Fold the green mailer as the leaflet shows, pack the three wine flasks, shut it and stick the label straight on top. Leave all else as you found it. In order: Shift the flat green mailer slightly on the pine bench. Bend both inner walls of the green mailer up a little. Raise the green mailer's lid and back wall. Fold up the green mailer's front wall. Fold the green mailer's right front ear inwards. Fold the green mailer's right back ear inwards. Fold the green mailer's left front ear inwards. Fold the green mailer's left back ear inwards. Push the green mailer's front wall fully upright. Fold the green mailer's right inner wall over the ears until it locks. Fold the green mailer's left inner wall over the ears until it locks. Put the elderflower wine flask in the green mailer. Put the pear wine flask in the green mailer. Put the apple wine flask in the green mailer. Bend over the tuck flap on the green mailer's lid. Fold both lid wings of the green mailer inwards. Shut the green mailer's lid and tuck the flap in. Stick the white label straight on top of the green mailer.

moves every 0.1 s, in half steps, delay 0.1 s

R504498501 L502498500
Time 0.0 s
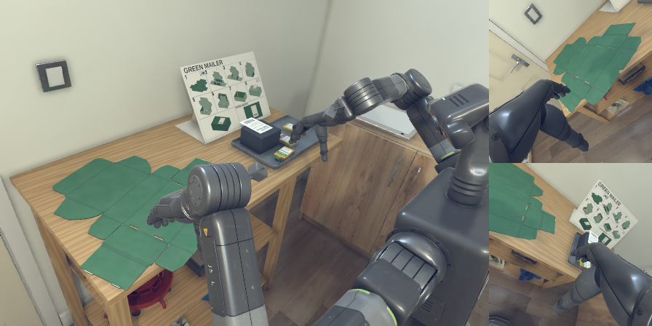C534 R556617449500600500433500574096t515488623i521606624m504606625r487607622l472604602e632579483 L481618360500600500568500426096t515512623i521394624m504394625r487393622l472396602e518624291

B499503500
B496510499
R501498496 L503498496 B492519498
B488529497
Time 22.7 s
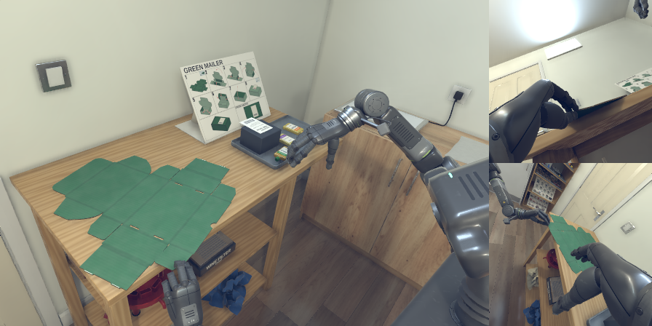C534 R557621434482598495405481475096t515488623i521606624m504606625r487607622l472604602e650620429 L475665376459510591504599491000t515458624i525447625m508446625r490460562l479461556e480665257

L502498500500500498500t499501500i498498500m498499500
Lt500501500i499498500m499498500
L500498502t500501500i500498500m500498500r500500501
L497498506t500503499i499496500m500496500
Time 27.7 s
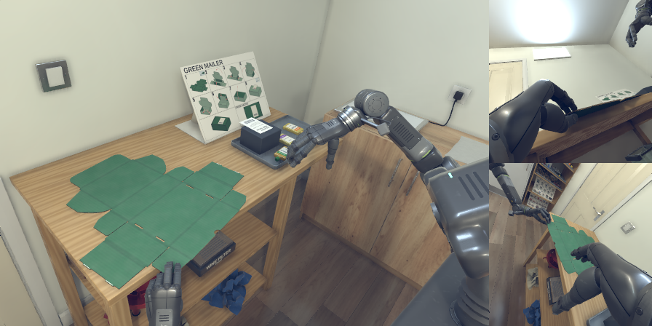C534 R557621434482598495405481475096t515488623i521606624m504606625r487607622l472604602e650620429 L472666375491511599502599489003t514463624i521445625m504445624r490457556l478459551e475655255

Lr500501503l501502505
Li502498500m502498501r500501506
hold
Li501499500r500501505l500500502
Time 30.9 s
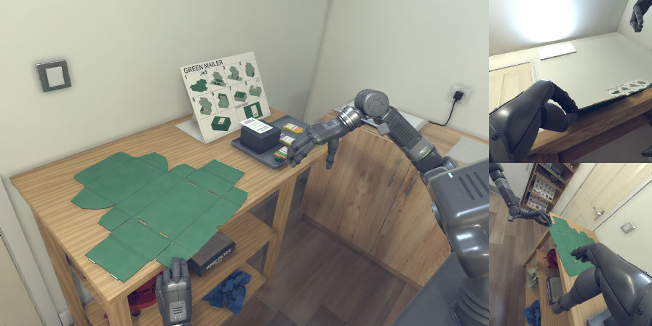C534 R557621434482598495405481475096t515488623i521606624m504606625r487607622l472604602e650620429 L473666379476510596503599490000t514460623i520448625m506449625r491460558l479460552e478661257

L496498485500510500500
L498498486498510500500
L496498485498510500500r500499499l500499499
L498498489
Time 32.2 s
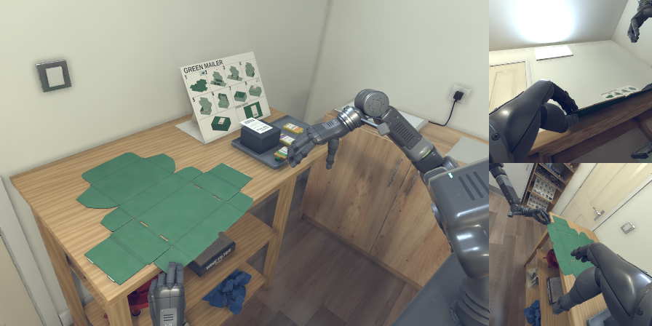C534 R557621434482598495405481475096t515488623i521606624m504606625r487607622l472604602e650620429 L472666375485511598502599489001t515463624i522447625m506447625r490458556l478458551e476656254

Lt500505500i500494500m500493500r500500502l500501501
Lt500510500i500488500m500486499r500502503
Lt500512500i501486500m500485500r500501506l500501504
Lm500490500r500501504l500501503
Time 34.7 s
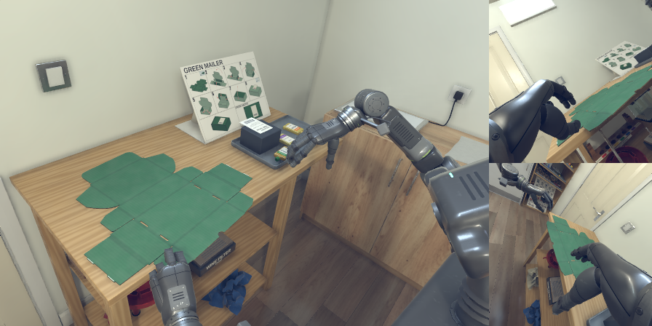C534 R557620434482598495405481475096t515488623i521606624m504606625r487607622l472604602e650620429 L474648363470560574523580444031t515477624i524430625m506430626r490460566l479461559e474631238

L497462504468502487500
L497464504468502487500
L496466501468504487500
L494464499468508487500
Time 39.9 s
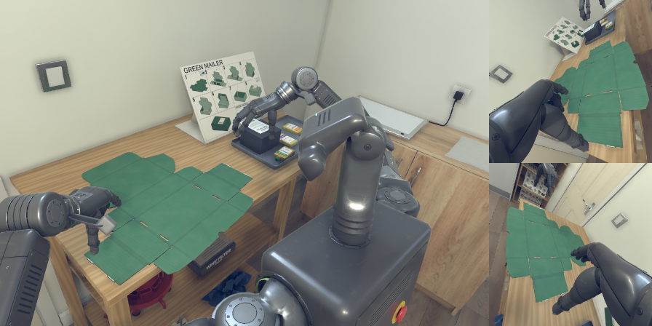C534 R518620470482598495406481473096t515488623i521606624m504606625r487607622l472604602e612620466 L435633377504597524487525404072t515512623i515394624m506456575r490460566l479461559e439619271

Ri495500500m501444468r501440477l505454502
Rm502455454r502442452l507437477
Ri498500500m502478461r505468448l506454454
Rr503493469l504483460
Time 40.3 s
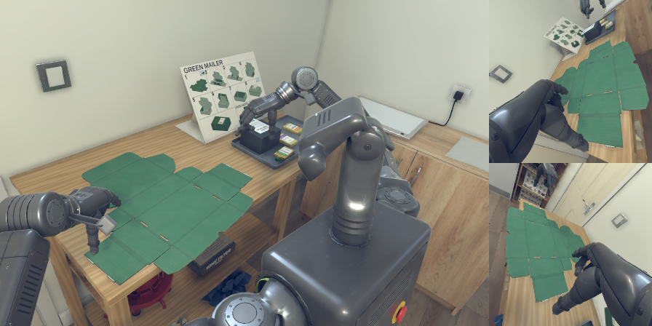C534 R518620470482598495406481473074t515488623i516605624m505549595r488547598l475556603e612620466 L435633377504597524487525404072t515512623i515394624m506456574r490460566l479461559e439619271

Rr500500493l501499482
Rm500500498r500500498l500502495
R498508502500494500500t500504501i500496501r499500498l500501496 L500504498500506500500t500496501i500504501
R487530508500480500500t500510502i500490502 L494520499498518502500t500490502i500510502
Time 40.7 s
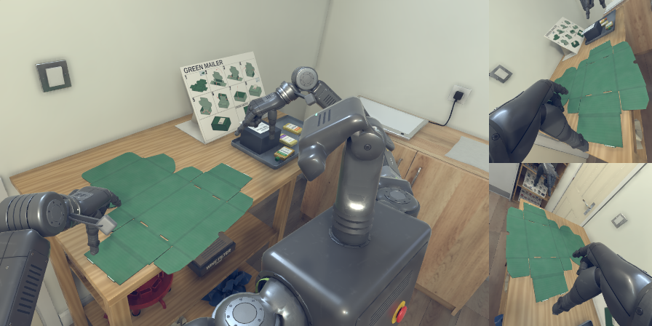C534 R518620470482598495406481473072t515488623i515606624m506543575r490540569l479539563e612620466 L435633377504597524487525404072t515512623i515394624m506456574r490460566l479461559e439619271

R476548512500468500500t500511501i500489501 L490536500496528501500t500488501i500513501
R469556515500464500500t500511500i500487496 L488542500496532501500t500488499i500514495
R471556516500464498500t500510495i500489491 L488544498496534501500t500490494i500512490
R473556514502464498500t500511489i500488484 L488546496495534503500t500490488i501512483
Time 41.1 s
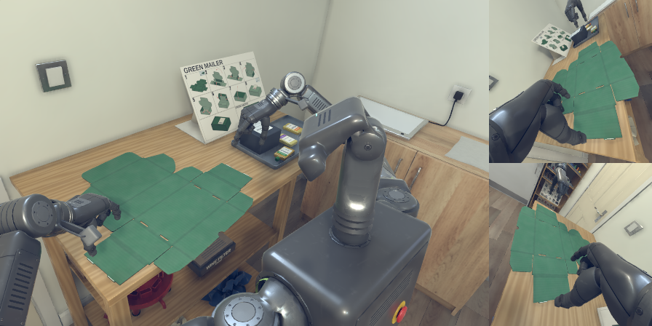C534 R514630472483598491413481454053t515500625i515591625m506544574r490540566l478539560e604624467 L433640377507598521469522407051t516499624i515410624m506456574r490460566l479461559e438621274

R473556514502464500500t501512483i500494489 L490550498495532503500t500489484i500504492
R471558514500462500500t500506489i500496492 L492560499496528501500t499495491i500503493
R473562514500466500500t500504493 L496564499496520501500t500497496i499500500
R478568511502472500500t499503500i500496499m500500499r500501499l501500499 L498562500498512502500t500494500i501507498m500500498r500499499l500500499
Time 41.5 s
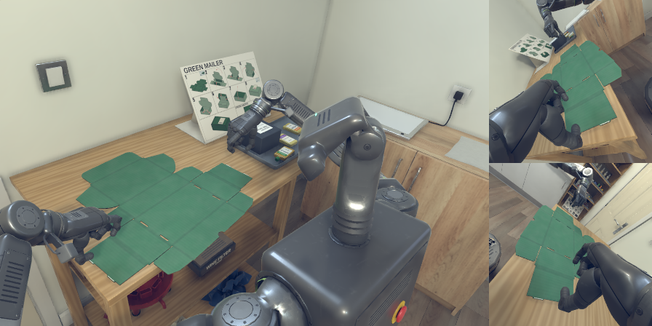C534 R507643476487598487429482432033t516514610i516580610m506544574r490540566l478539560e590628467 L431652377510598516447519417033t516486610i515420610m506456574r490460566l479461559e435624280

R483572507502478500500t500501498i500499499m500499500l501500500e459514493 L500550500500506502500t500498499i500501500m501500500r500499500l501500500
R489570502500486500500t500503499i501497499m500500499r500500499l500500499 L502524500t500495500i501506498m500500499r500500499l500500499
R498554500500494500500t500500498i500501499m500500501r500500501l500499500 L504504501t500501497i500498498m500500501r500500501l500500501
R502530500502498500500i500501500 Li500498499
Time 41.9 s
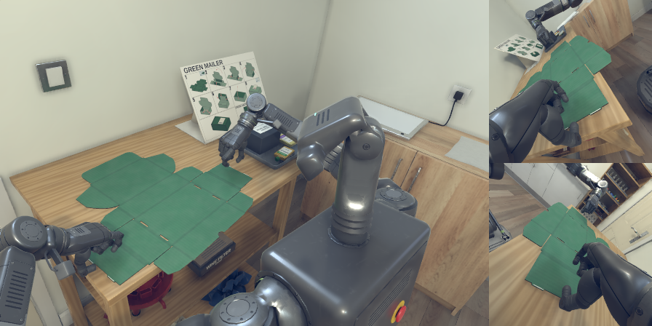C534 R503658477490598485442482421029t516517607i516577608m506543574r490540566l479539559e582632466 L430662377510598514443518420027t515483609i516424609m506456574r490459565l479461559e435627281

hold
Rt500499500 Lt500501500
hold
hold
hold
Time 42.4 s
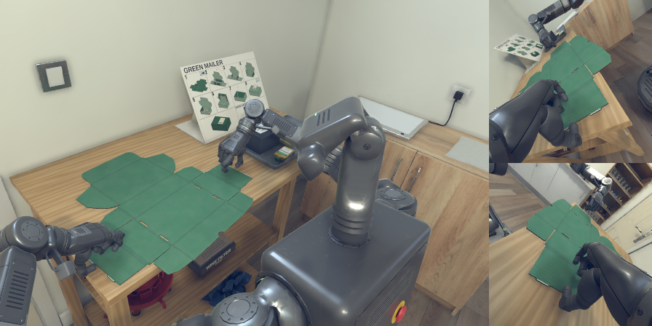C534 R503662477490598486442483420030t516516607i516577607m506543575r490540567l479539559e582634465 L430662377510598514443517420029t516484607i516422608m506456574r490460566l479461560e435627281

hold
L502496500
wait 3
R502500498 L504500501
R500504498 L504504501
R500508500 L502508500
R500508500 L502508498
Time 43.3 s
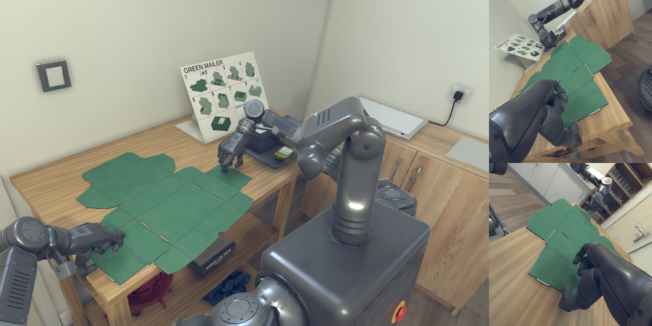C534 R503663477490598486442483420030t516516607i516577607m506543575r490540567l479539559e582634465 L431663377510598514443517420029t516484607i516422608m506456574r490460566l479461560e435627281

R502506500 L502506498
R502506498 L502506498
R502506498 L502506500
R500508500 L502506500
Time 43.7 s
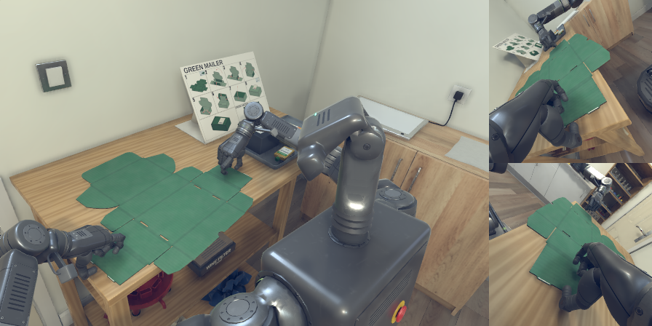C534 R502665477490598486442482420030t516516607i516578607m506543575r490540567l479539559e581635465 L431665377510598514443517420029t516484607i516422608m506456574r490460566l479461560e435628281

R500508500 L502506500
R502498498 L502496500
hold
R502498500
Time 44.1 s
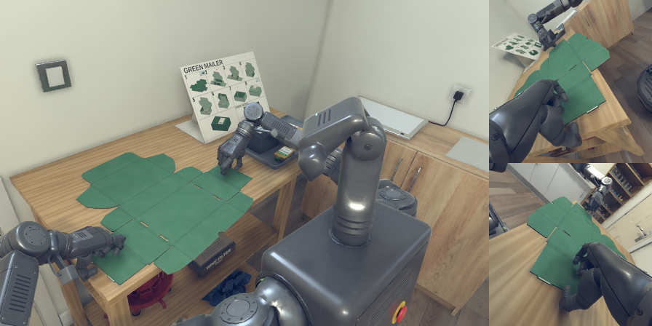C534 R502665477490599486442483420030t516516607i516578607m506543575r490540567l479539559e581636465 L430666377510598514443517420029t516484607i516422608m506456574r490460566l479461560e435628281

hold
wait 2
R504498501
R506498503 L506496501
R510498504 L510496504498500500500
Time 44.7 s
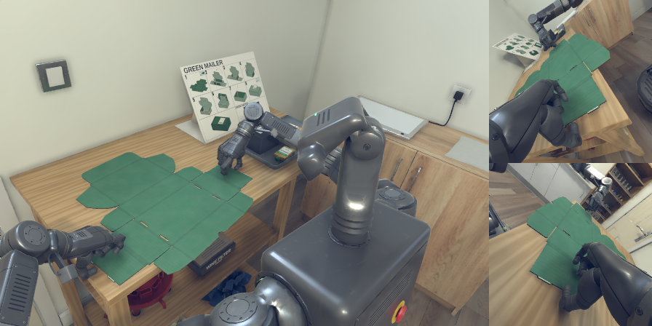C534 R503665478490598486442483420030t516516607i516578607m506543575r490540567l479539559e581636465 L431666377510598514443517420029t516484607i516422608m506456574r490460566l479461560e435628281

R510498504 L511496506
R510500504 L509498506
R506502503 L506502503
R502504500 L504504501
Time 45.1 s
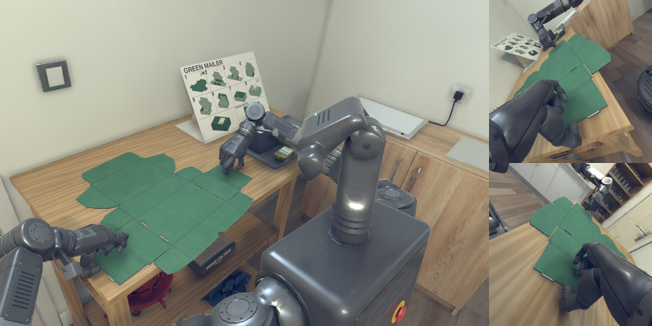C534 R504666479490598486442482420030t516516607i516578607m506543575r490540567l479539559e582636465 L432665378510599513443517420029t516484607i516422608m506456574r490460566l479461560e435628282

R502504498 L502504498
R502498498 L502498498
hold
hold
hold
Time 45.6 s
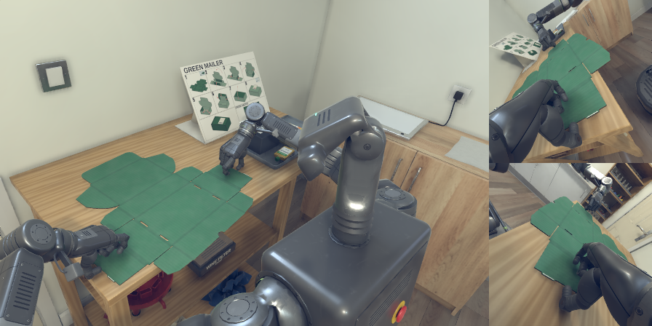C534 R504666479490598486442483420030t516516607i516578607m506543575r490540567l479539559e582636465 L432666378510599513443517420029t516483607i516422608m506456574r490460566l479461560e435629282

L502496500
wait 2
L502500500
R502500498500498498500 L502502500502500500500
R501502496 L502502502
R499502494500500500500 L505502505
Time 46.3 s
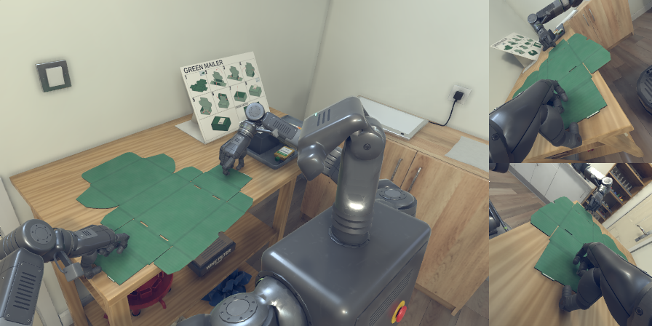C534 R504666479490599486443483420030t516516607i516578607m506543575r490540567l479539559e582636465 L432666379510598514443517420029t516484607i516422608m506456574r490460566l479461560e435629282

R497502493 L507502507
R495502493 L509502508
R495498493502500498500 L509498508498502502500
R497494493505500495500 L507494507493502505500t500499499
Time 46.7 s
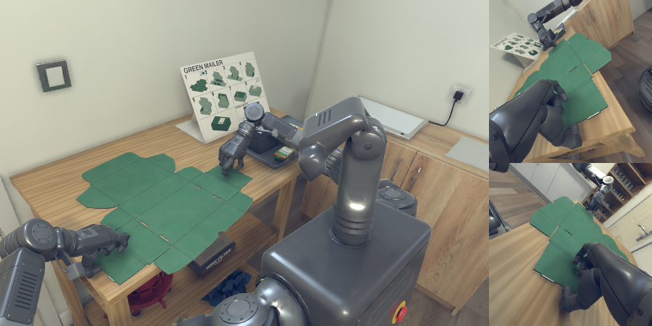C534 R504666478491599487443484420031t516515607i516578607m506543575r490540567l479539559e581636465 L433666379510599514443517420030t516485607i516422608m506456574r490460566l479461560e435629282

R497488493511500492500t500502499 L507488507489500508500
R497482491518498489500t500503499 L509482506484500512500
R496478487523498485500m500500499 L513478506479500515500t499497498
R494478485525500484500t499503499 L513478510475500518500t499497498
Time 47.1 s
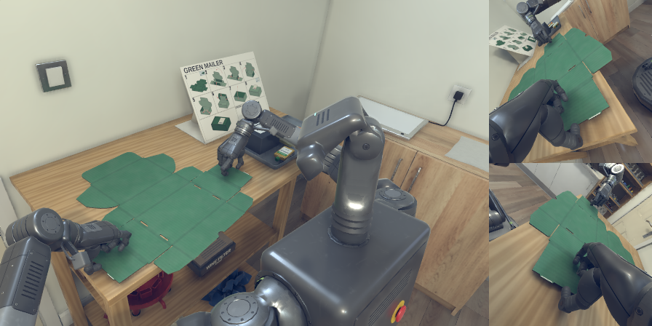C534 R503665478497600495442495419032t517514608i516578607m506543575r490540567l479539559e581633465 L433664380504600505442506419031t517486608i516422608m506456574r490460566l479461560e433628286

R490476484525500482500t499504498 L514478514472502520500t499496498
R489478482528498480500 L516478517472502520500
R487480478529498480500 L517480519470500522500
R486480475532500479500t498505497 L519480521468500523500
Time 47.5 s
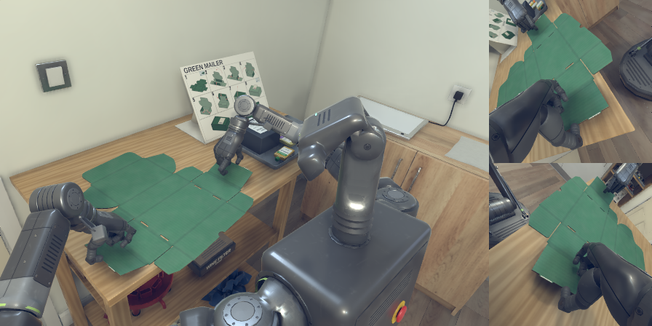C534 R503660477511598514443518420032t517514608i516578607m506544574r490540567l479539559e577627465 L434660381490598486443482420031t517486608i516422608m506456574r490460566l479461560e430626296

R484484473532500479500 L520482524468500523500t498495497
R482488471532498479500t498506496 L522486526468500521500
R480492471530498478500e456470487 L522492528470502522500e499476583
R480496471528498478500 L522496528470502522500
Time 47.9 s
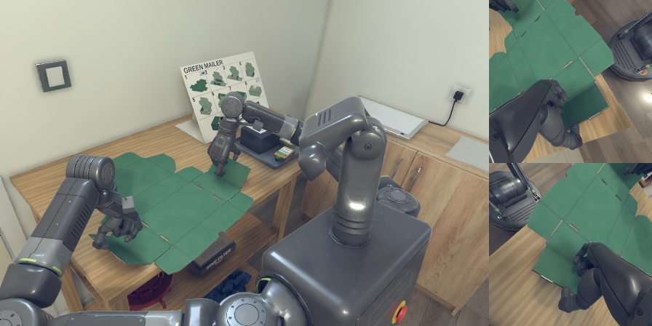C534 R501656474527589537448546428031t516515608i516578607m506544574r490540567l479539559e570621464 L436656383474589463448455427031t516485608i516422608m506456574r490460566l479461560e428622312

R485500477521498485500t498506496 L517500521479500515500t498494496
hold
hold
R497508495498500500500
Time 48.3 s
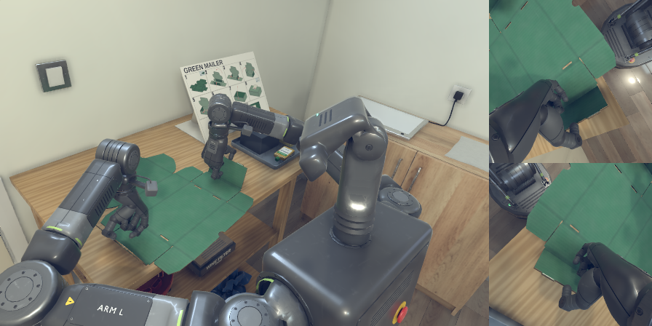C534 R499654471535579550454561436029t516517606i516578607m506544574r490540567l479539559e564617462 L438654386464579451454439435029t516484607i516422608m506456574r490460566l479461560e429618323

Rt498503498 Lt499496497
hold
R498506500t498502498 L502502502
R499490508493502503500 L492486499505498497500
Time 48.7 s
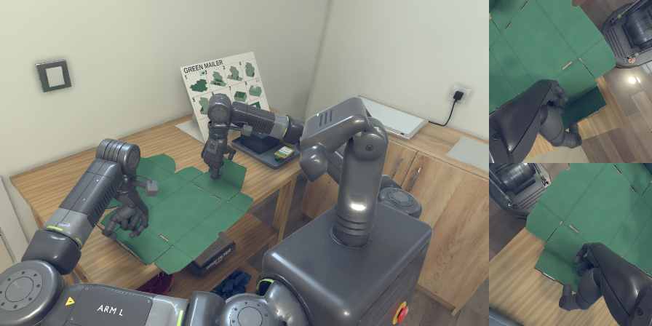C534 R499654471536579550454561436028t516518606i516578607m506544574r490540567l479539559e564617462 L438654386464579451455439435028t516483606i516422608m506456574r490460566l479461560e429618323

R497476520489506508500 L482476497511494494500t499498498
R492476527484512514500t500499500 L471476501518488489500t500502500
R486484526481516519500t501496501 L469484503525484486500t501505502
R483492528478518523500t501496502 L468492507529482486500
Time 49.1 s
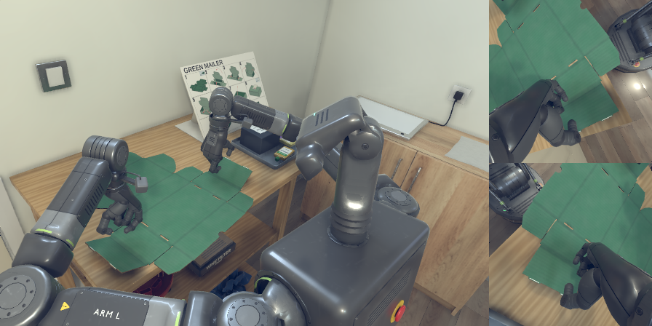C534 R497651474533584542447554434026t514520605i516578607m506544574r490540567l479539559e564616462 L434651387471585456455447429025t515479605i516422608m506456574r490460566l479461560e428618319

R481496529478518523500t501497501 L466496509529482486500
R479500529478518521500 L466500511529482486500
R477502529478518523500 L468502513528480488500
R475504526480520523500 L469504517528480488500
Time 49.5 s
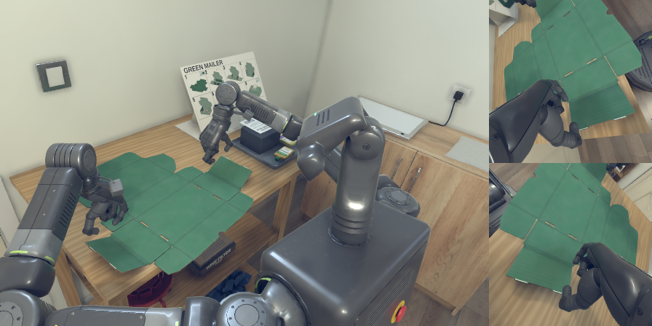C534 R492651480523594523431533435030t516516607i516578607m506544574r490540567l479539559e564618462 L427650390485595472461468414029t516484607i516422608m506456574r490460566l479461560e428621311

R474508524482520523500 L471506520528480490500
R472510520484520524500 L471510520530480493500
R471512520484522524500 L472512522530480493500
R469516517484522526500 L473514526529478495500
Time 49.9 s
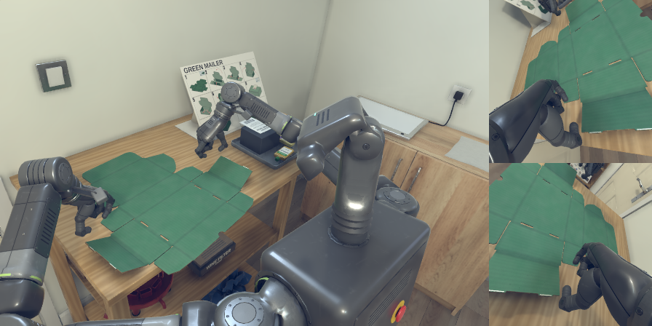C534 R485652485508599506418510444030t516516607i516578607m506544574r490540567l479539559e564621462 L420652395496600491473490404029t516484607i516422608m506456574r490460566l479461560e429625305

R469520517486522526500 L475520528527478494500e505516479
R471530518488522524500 L476528524527480494500
R476536512489518520500 L483536519523482496500
R492542501494510511500 L497542508512490498500
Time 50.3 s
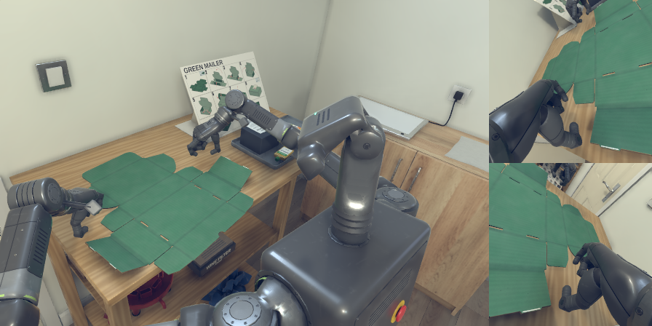C534 R477657488490599495410489458030t516516607i516578607m506544574r490540567l479539559e564628461 L414657401501599512489512401029t516484607i516422608m506456574r490460566l479461560e430629299

R509538493e523528506 L506538499
R525522484500500502500e539522510 L509520495
R534504477
R539498474
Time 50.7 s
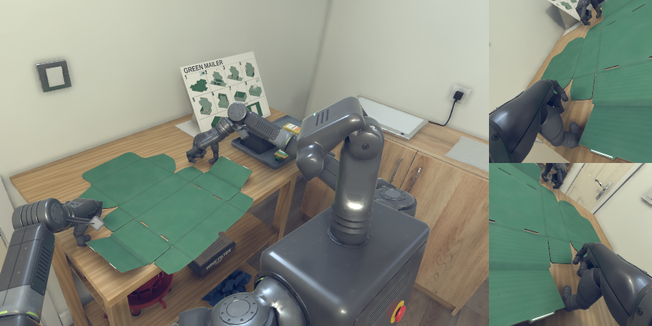C534 R477665487485599493409483463030t516516607i516578607m506544574r490540567l479539559e570635462 L414665402501598517494517402029t516484607i516422608m506456574r490460566l479461560e431632296

R539500474
R539500474
R534498477
R520498487 L502498500
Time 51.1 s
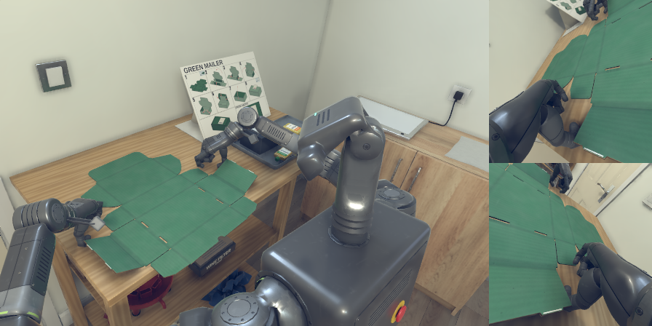C534 R485665482484599493409483462030t516516607i516578607m506544574r490540567l479539559e581638464 L414665402501598517494517402029t516484607i516422608m506456574r490460566l479461560e431632296

hold
hold
hold
hold
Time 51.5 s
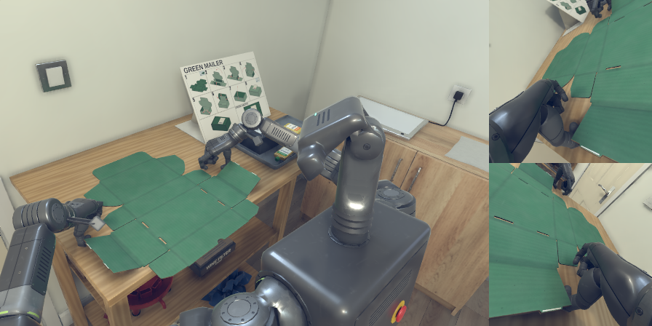C534 R487665480484599493409483462030t516516607i516578607m506544574r490540567l479539559e584639464 L414665402501598517494517402029t516484607i516422608m506456574r490460566l479461560e431632297

R496452501 L488464500502500500500
R491414494502496498500 L472436498504502501500
R502420460505490497500e491458507 L457446491512506500500
R519454422503484494500 L446478483519512497500
